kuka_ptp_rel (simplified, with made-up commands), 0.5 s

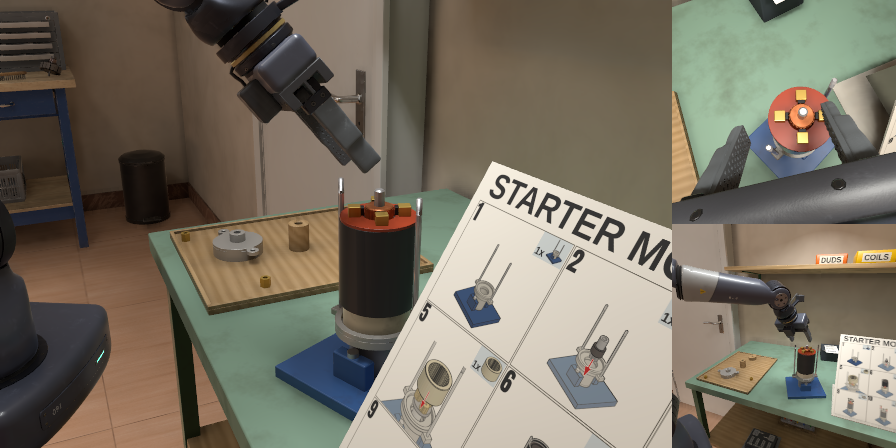R joints 13 7 89 18 47 136, 539 -60 242, 63 8 -77, 32 -93 17, 66. Torso joints 423. Camera 577 -656 394, -9 93 -35, 100 9 -1

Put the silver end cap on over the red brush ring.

PTP_REL {A1 -12.07, A2 -1.23, A3 -1.68, A4 -14.70, A5 6.09, A6 -31.54}
GRIP(63.1)
